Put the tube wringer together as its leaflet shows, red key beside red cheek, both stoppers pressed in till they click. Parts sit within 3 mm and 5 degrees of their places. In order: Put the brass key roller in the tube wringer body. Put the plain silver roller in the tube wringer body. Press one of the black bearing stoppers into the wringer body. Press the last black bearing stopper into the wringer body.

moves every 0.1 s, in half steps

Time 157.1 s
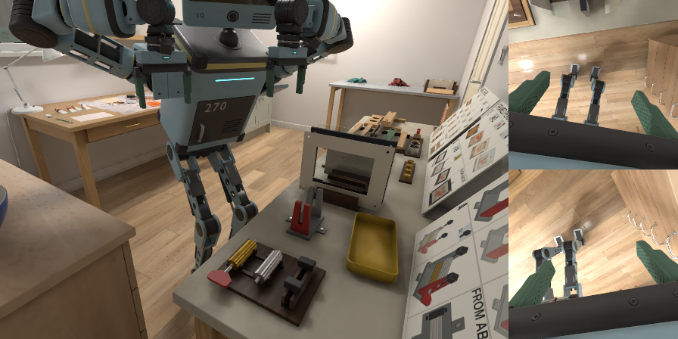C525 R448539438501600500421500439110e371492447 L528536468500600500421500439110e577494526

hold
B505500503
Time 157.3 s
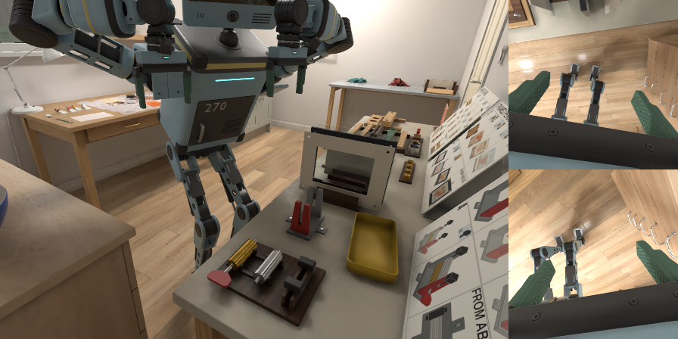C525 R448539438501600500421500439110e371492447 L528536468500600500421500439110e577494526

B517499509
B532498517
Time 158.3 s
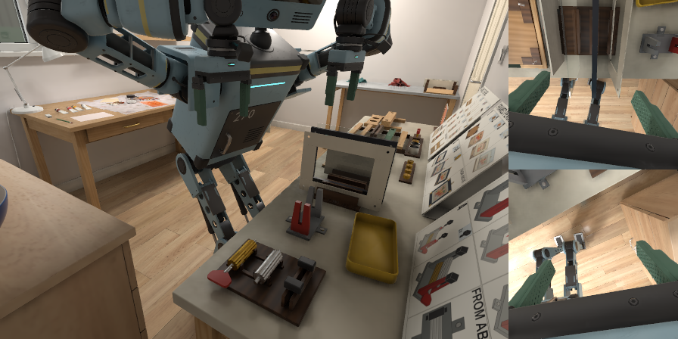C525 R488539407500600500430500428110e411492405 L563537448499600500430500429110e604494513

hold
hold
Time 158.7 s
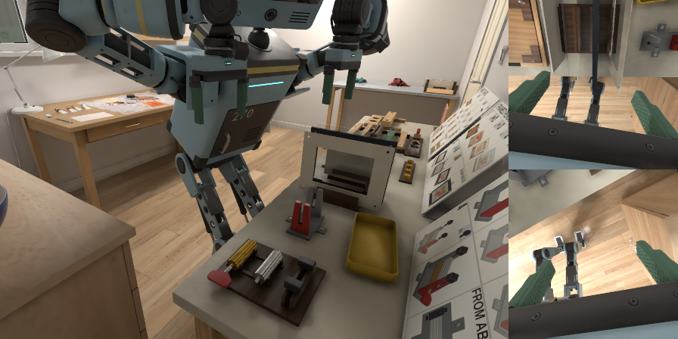C525 R487539408501600500430500428110e410492406 L562536449500600500430500429110e603494513

hold
hold
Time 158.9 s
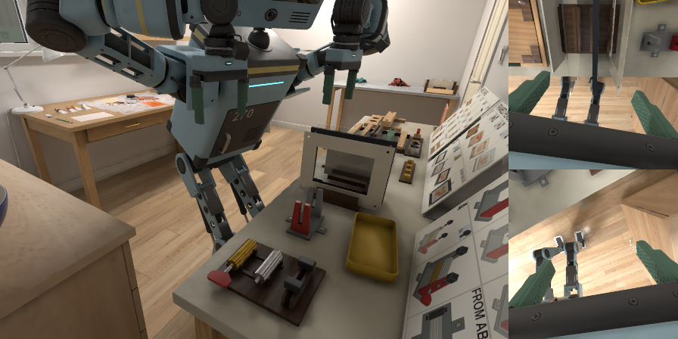C525 R487539408501600500430500428110e410492406 L562536449500600500430500429110e603494513

hold
hold
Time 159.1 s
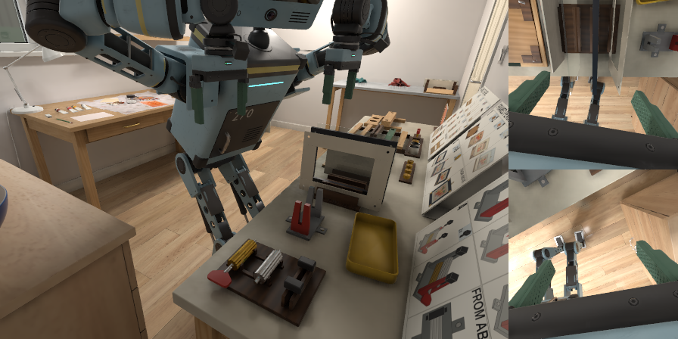C525 R487539408501600500430500428110e410492406 L562536449500600500430500429110e603494513

R505510483500508500460
R509520463500518500460
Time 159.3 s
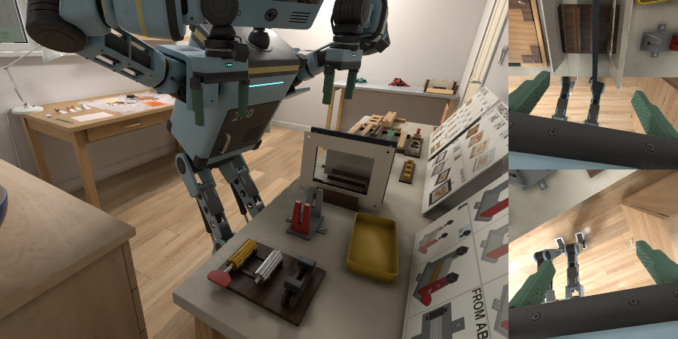C525 R487540407501600500429500430109e410493405 L562536449500600500430500429110e603494513

R515530442500532500460
R520538427500546500460
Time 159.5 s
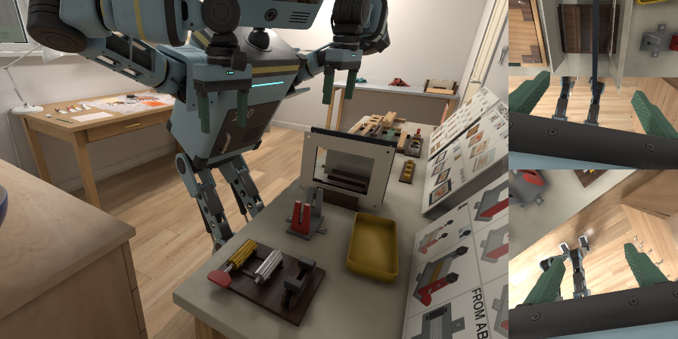C525 R490544399501600500419500442073e412493404 L562536449500600500430500429110e603494513

R525542418500556500468
R525544416500564500500
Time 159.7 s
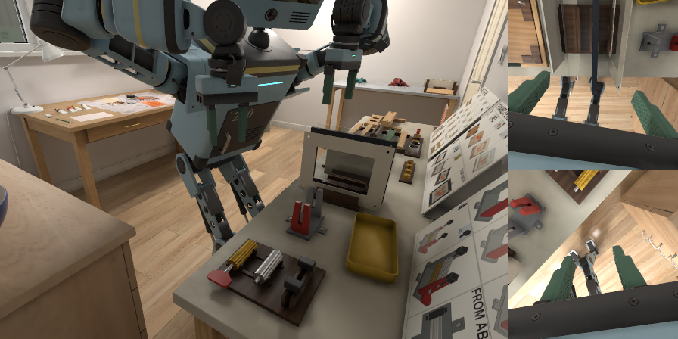C525 R491547392500600500411500455051e415492403 L562536449500600500430500429110e603494513

R521548421498566499500
R520554425498566499500
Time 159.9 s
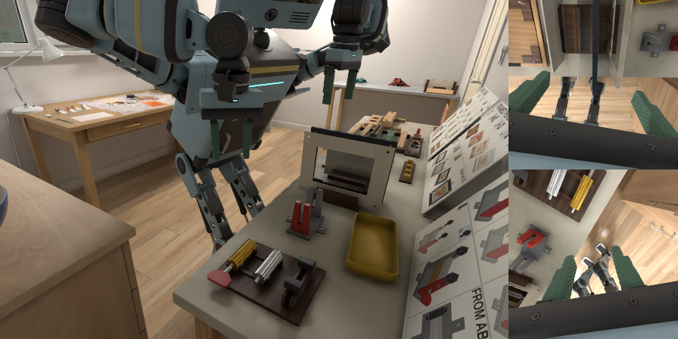C525 R494554381500600500401500484048e419491401 L562536449500600500430500429110e603494513

R518562432498566499500
R518570439498566499500
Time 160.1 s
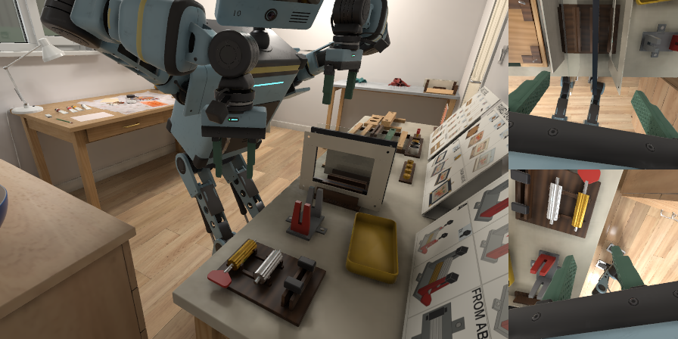C525 R496561374500600500400500509048e424490399 L562536449500600500430500429110e603494513

R515582448500566500500
R513590456500562500500
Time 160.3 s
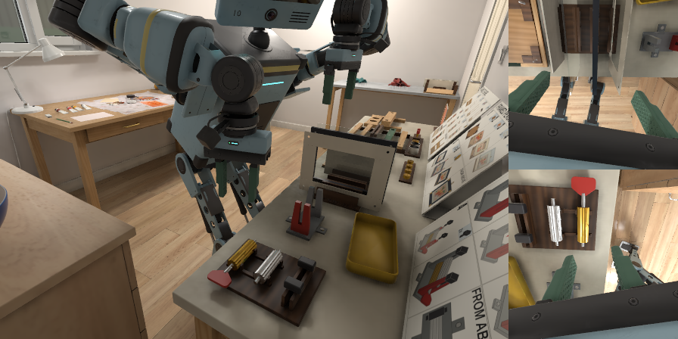C525 R498570369500600501405500532048e429491397 L562536449500600500430500429110e603494513

R507592469500552500500
R506588481498538499500
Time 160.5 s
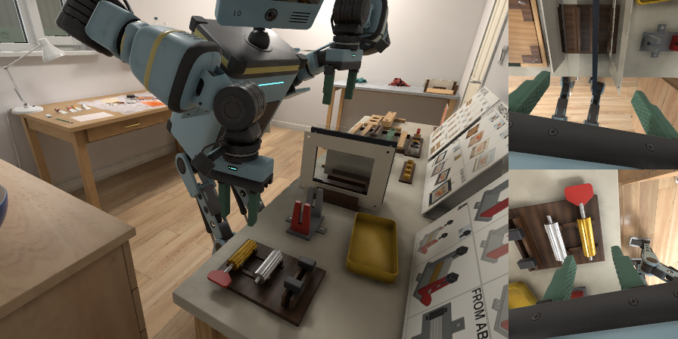C525 R499579366499600501412499548048e434493394 L562536449500600500430500429110e603494513

R502570492498520499500
R501550496
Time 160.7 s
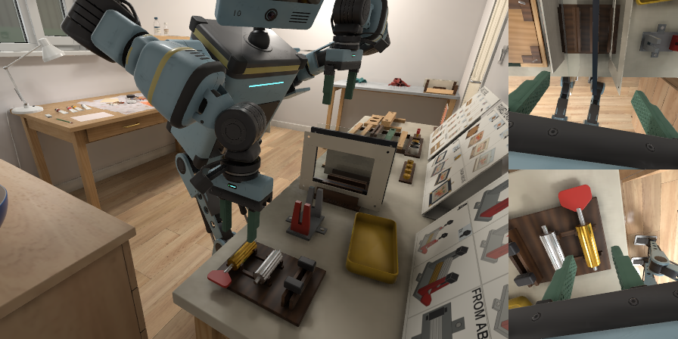C525 R499586365499600500415499553048e437495392 L562536449500600500430500429110e603494513

R500526500
hold
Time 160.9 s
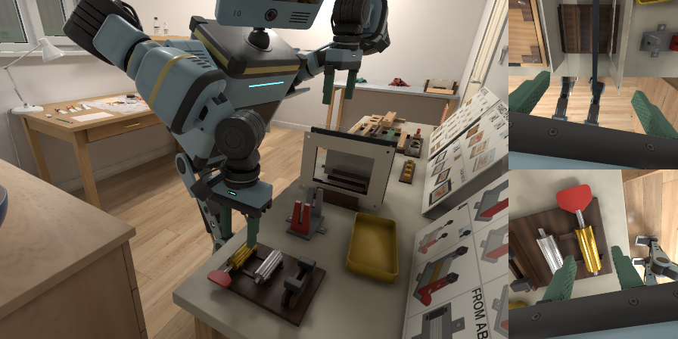C525 R499589365500600500415500553048e438496392 L562536449500600500430500429110e603494513

hold
hold
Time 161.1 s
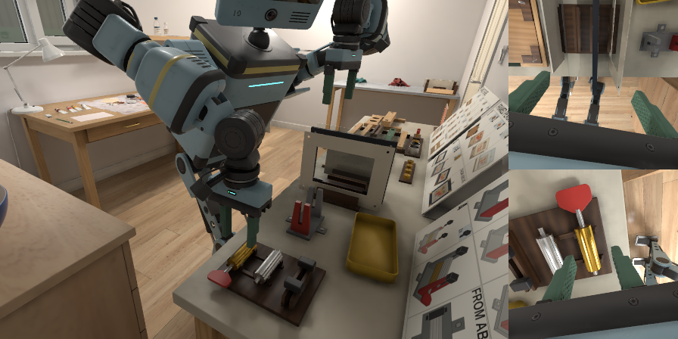C525 R499588365500600500415500553048e437496392 L562536449500600500430500429110e603494513

R507514498
R511530497
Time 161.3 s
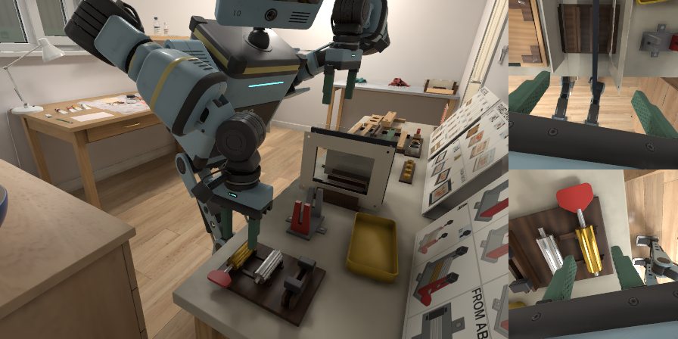C525 R500590365500600500415500553048e438497391 L562536449500600500430500429110e603494513

R511544499
R506546500500498500500
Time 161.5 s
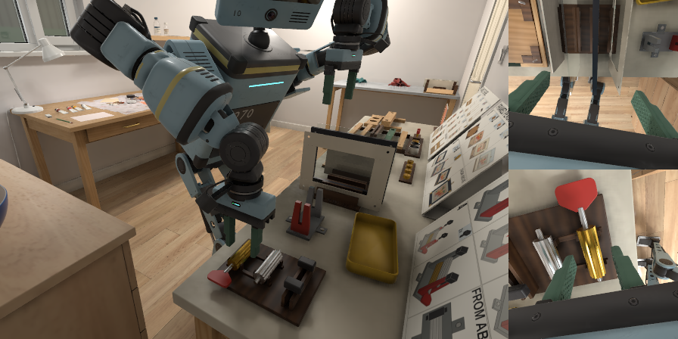C525 R501595365499600500415500553048e441498390 L562536449500600500430500429110e603494513

R504540499
R502528501
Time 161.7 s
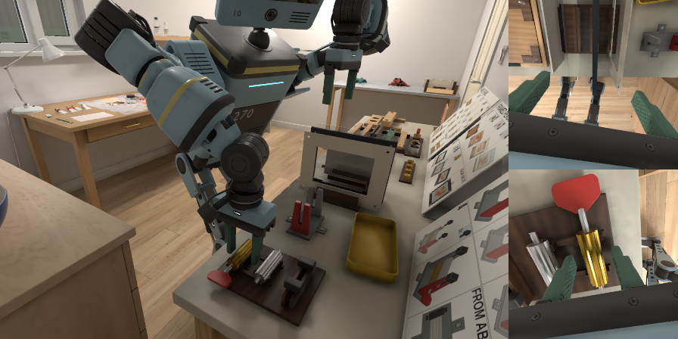C525 R501599364499600500415500552048e443500389 L562536449500600500430500429110e603494513

R500514500
hold
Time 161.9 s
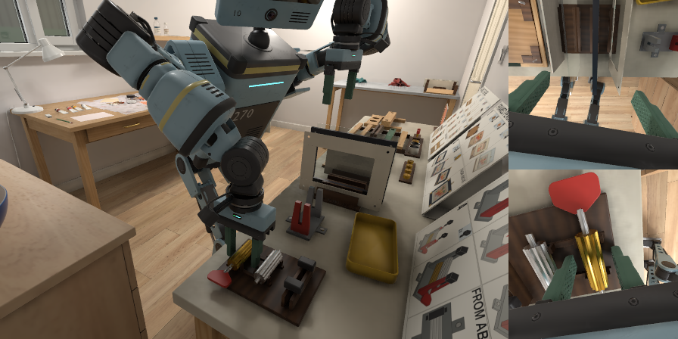C525 R501600365500600500415500552048e444501389 L562536449500600500430500429110e603494513

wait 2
R500500500500500500460
R500500500500500500460
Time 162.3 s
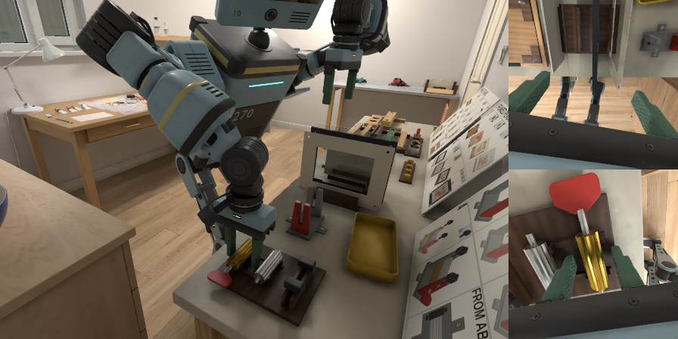C525 R501600364500600500415500552048e444501389 L562536449500600500430500429110e603494513

R500500500500500500460
R500500500500500500466
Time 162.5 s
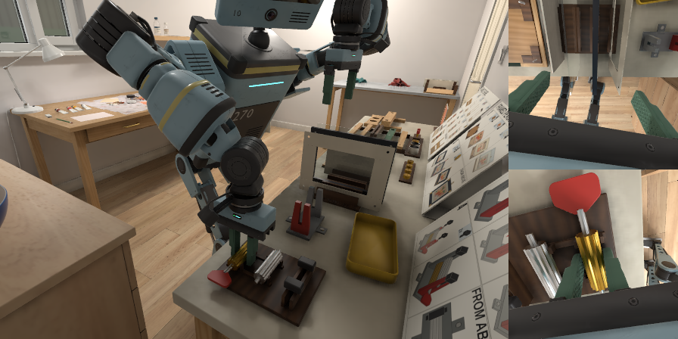C525 R501600364500600500415500552024e444501389 L562536449500600500430500429110e603494513

hold
hold
R500490500
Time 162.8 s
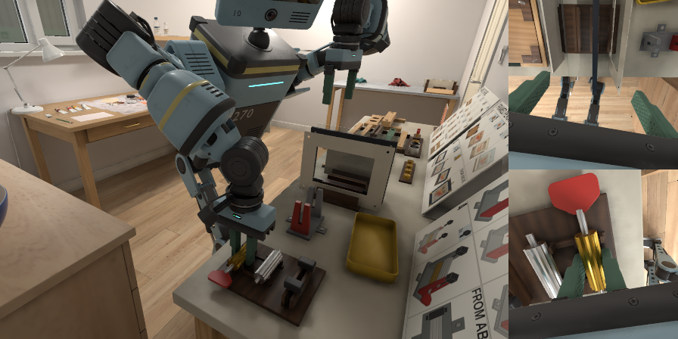C525 R501600364500600500415500552023e444501389 L562536449500600500430500429110e603494513

R500470500
R504446501
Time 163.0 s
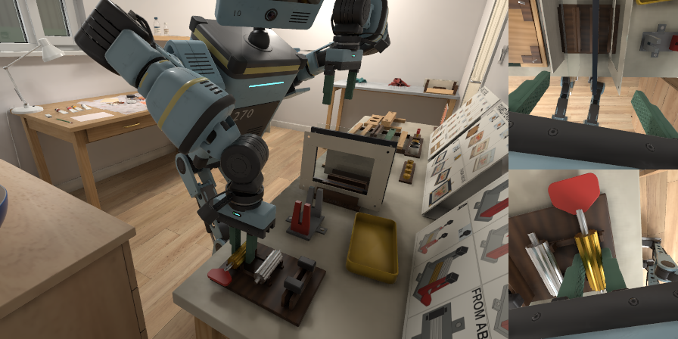C525 R501598364500600500415500552023e443500389 L562536449500600500430500429110e603494513

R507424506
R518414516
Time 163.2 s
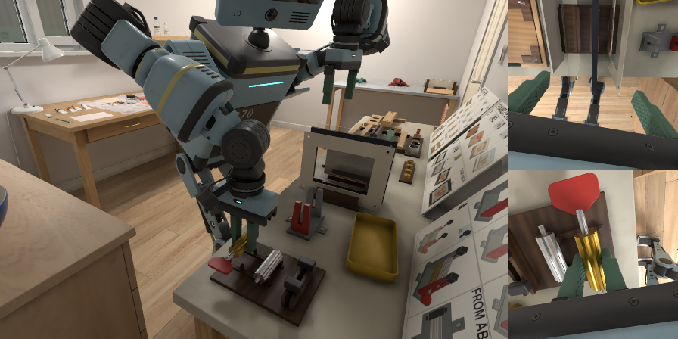C525 R502590365500600500415500552023e441497391 L562536449500600500430500429110e603494513

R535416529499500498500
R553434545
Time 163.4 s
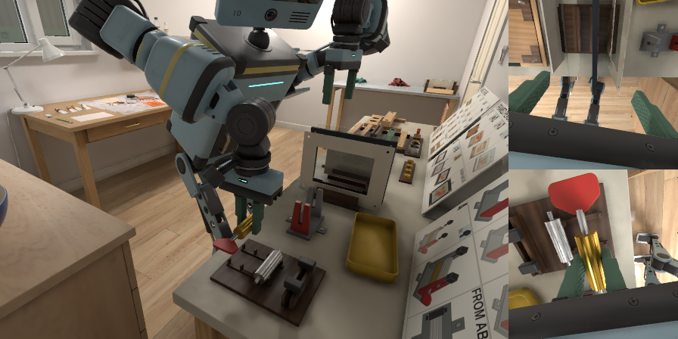C525 R505581368501600500415501552023e440493393 L562536449500600500430500429110e603494513

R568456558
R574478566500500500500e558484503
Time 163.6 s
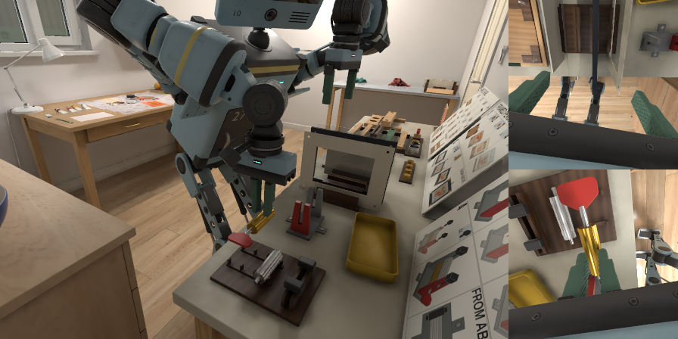C525 R512576374501600499415501552006e445488394 L562536449500600500430500429110e603494513

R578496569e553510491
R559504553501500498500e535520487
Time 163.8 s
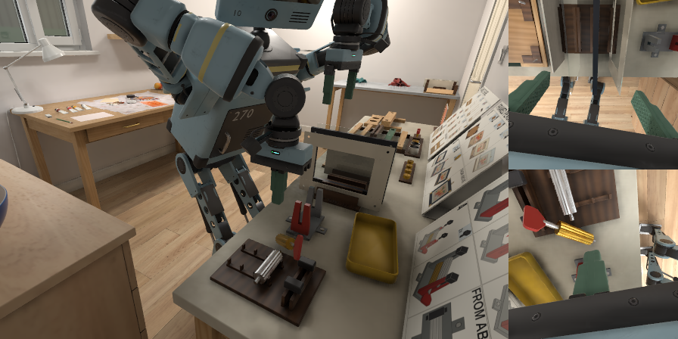C525 R521575382501600499415501552000e451489394 L562536449500600500430500429110e603494513

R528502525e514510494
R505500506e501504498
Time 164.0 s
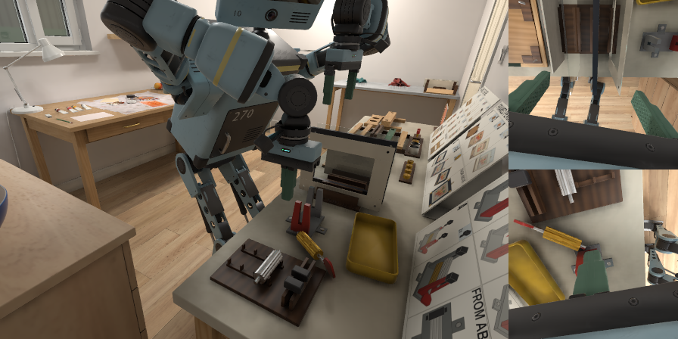C525 R524575385501600499415501552000e453490393 L562536449500600500430500429110e603494513

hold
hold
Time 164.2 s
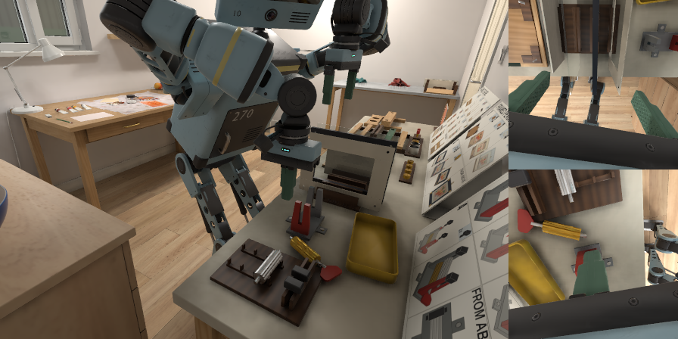C525 R524575385501600499415502552000e453490393 L562536449500600500430500429110e603494513

hold
R502502499500496500533
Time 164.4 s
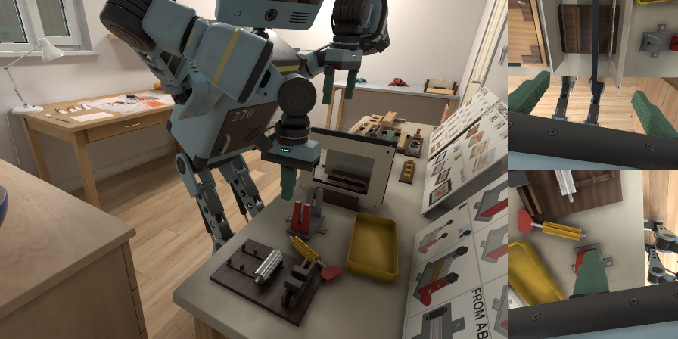C525 R524575385502600499415502552000e453490393 L562536449500600500430500429110e603494513

R510506488500480500500
R519510478500460500500
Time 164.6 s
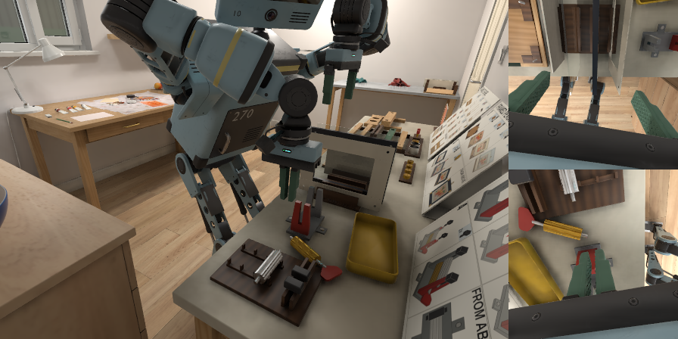C525 R525576384502600499412502547015e454491392 L562536449500600500430500429110e603494513

R522514475499448502500
R521514477499442502500
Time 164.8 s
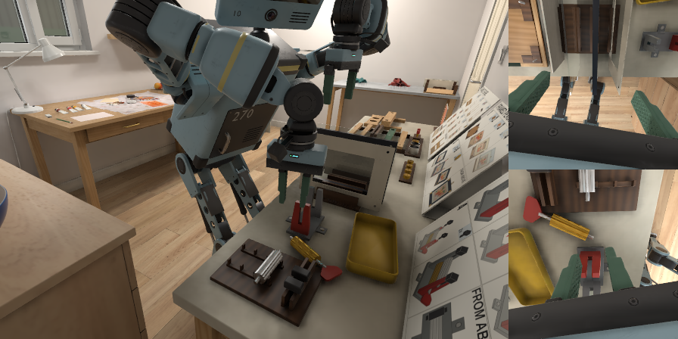C525 R527577381501600499404501529033e456493391 L562536449500600500430500429110e603494513

R519516478500440500500
R516518480500440500500
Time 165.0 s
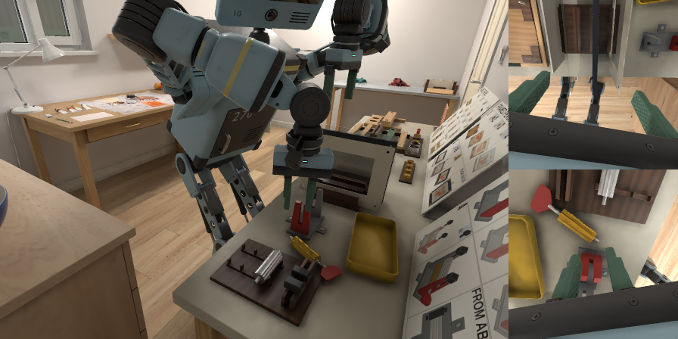C525 R530579379501600500400501507033e459496390 L562536449500600500430500429110e603494513

R514522481500440500500
R515526486500438500500
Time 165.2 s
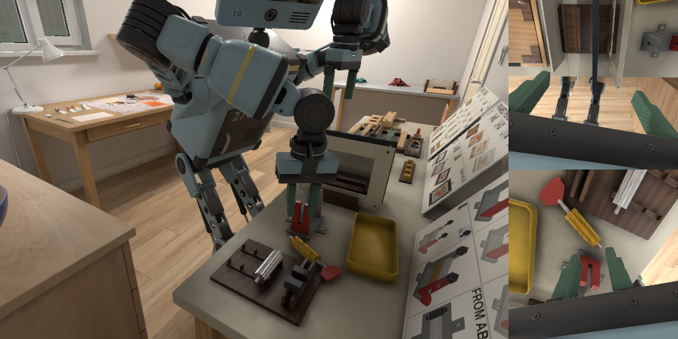C525 R531581377501600500401501485033e460498389 L562536449500600500430500429110e603494513

R512532487500438500500
R509536490500444500500
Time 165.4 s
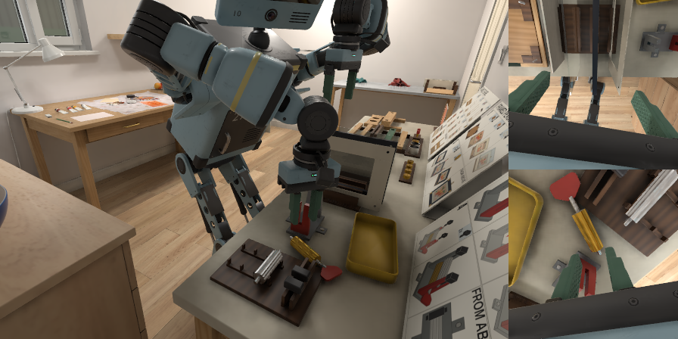C525 R533584376500600500407500463033e462501388 L562536449500600500430500429110e603494513

R506538493500464500500
R503538497499484502500
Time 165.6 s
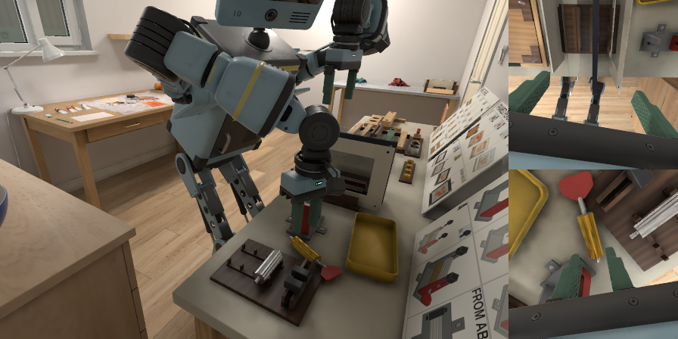C525 R533589375500600500414500449033e464504388 L562536449500600500430500429110e603494513

R500524500
R500508500500500500500
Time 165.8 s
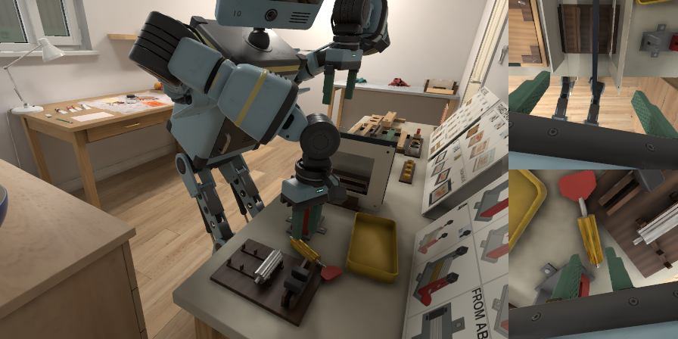C525 R533592375499600500415499447033e465505388 L562536449500600500430500429110e603494513

hold
hold
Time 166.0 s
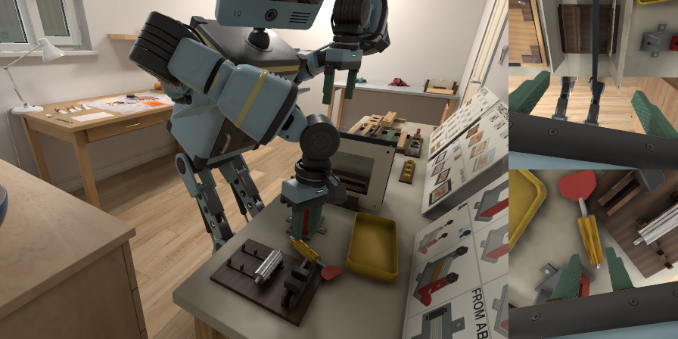C525 R533592375500600500415500447033e465505387 L562536449500600500430500429110e603494513

R500514500e494524492
R500532500e493536489
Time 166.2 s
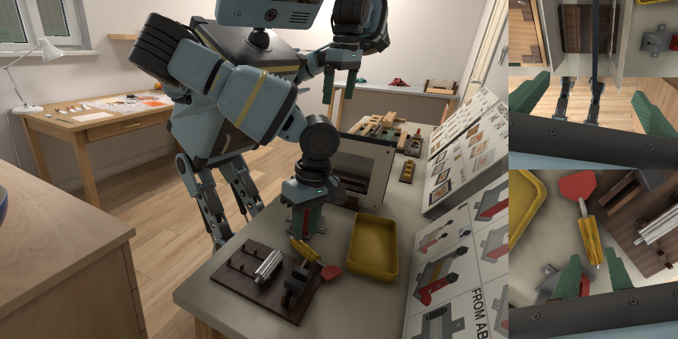C525 R533592375500600500415500447033e464507387 L562536449500600500430500429110e603494513

R498544499e500534492
R500546500
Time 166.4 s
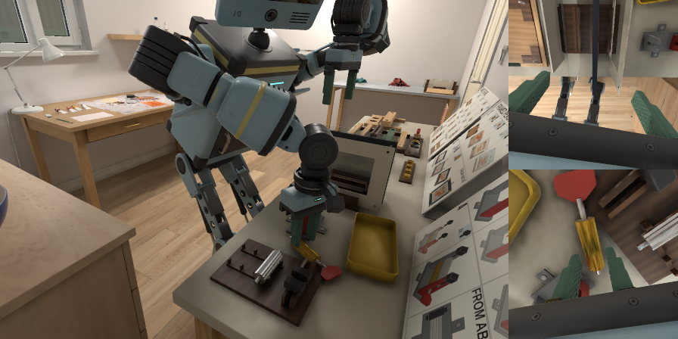C525 R533597374499600500415500448033e465511386 L562536449500600500430500429110e603494513

R502536501
R500526500
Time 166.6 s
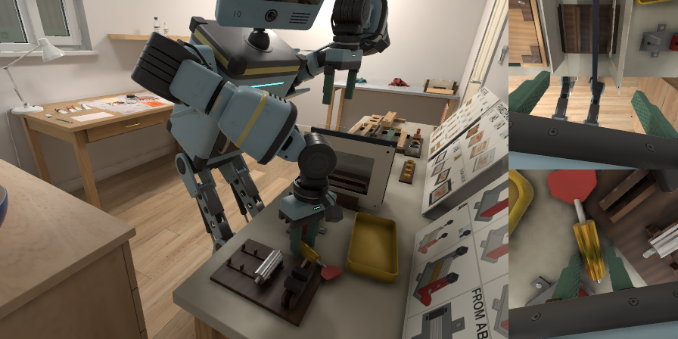C525 R533602374499600500415500448033e466513386 L562536449500600500430500429110e603494513

R500514500
hold
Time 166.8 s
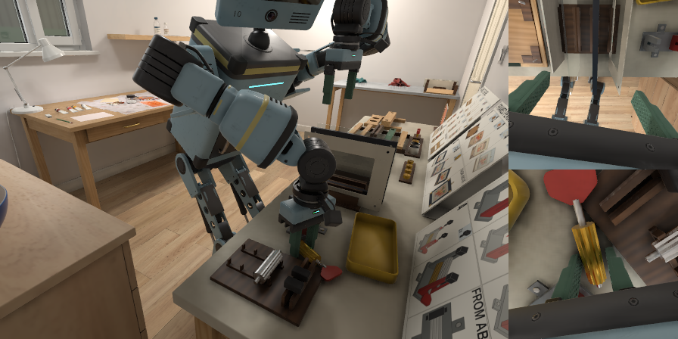C525 R533603374500600500415500448033e466513386 L562536449500600500430500429110e603494513

hold
hold
R500500500500500500467
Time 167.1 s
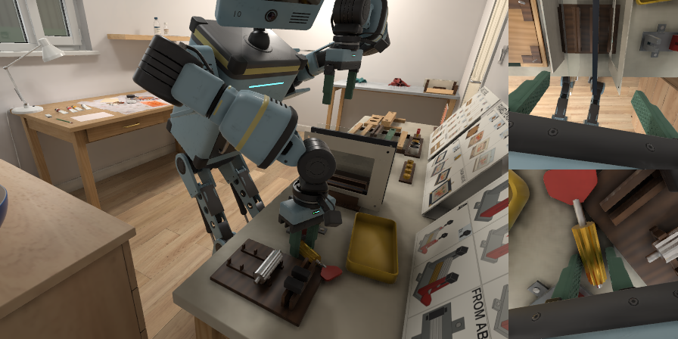C525 R533603374500600500415500448033e466513386 L562536449500600500430500429110e603494513

hold
hold
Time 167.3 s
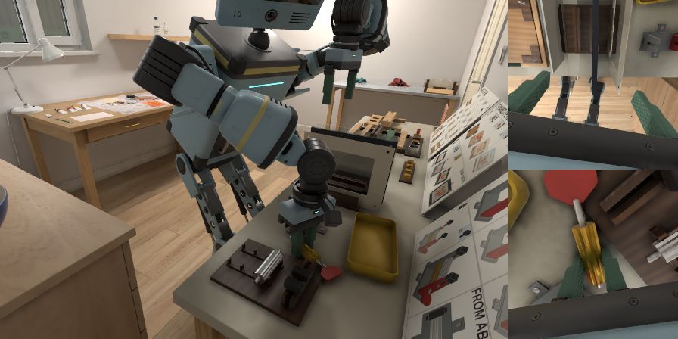C525 R533603374500600500415500448024e466513386 L562536449500600500430500429110e603494513

hold
R500488500
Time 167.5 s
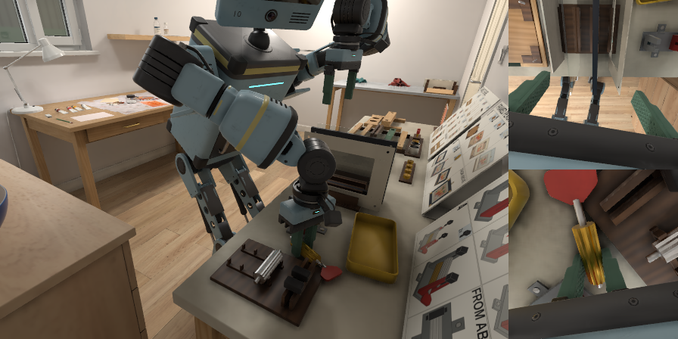C525 R533603374500600500415500448023e466513386 L562536449500600500430500429110e603494513

R500468500
R502440499500506500500
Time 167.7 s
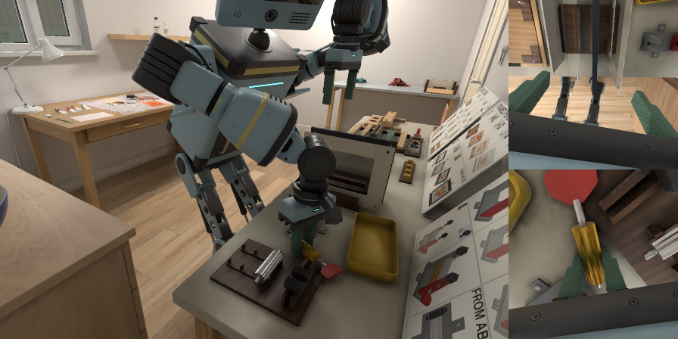C525 R533601374499600500415500448023e465512386 L562536449500600500430500429110e603494513

R502416499500516500500
R501406502499532502500
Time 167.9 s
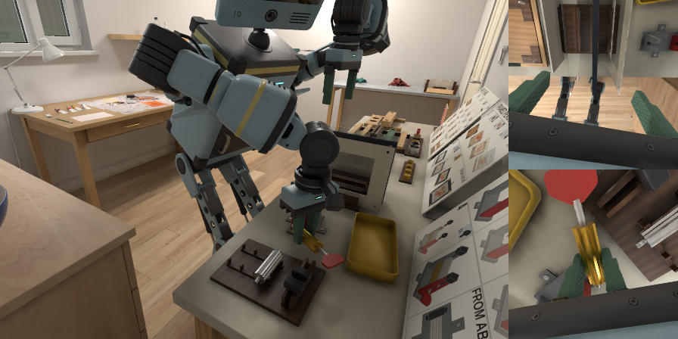C525 R533595374499600500413500450023e464508387 L562536449500600500430500429110e603494513

R503412511499550504500e492456512
R507430527499562504500e500462513
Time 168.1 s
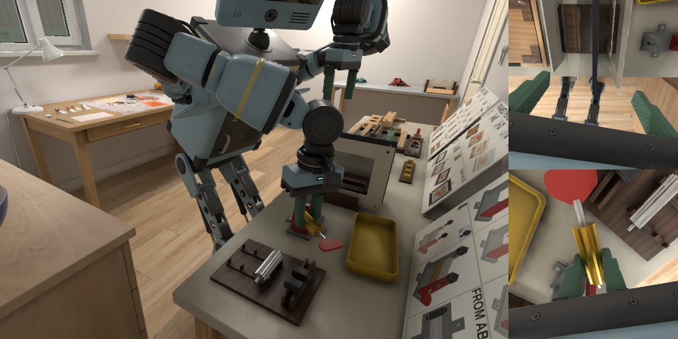C525 R534583375498600500405499469023e463503388 L562536449500600500430500429110e603494513

R514448546499568504500e504480507
R518470560500568506500e512500502
